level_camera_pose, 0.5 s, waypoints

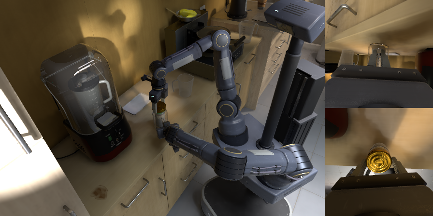R -80 808 943, -7 100 3, 49 1 87, 74. L -62 915 886, -24 58 78, -95 0 -30, 12. Base. Camera 957, -5 66 75, 100 8 0
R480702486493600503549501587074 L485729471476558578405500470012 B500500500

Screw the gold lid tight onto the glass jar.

R480704486500600500589500546062 L485729471475558578405500469000
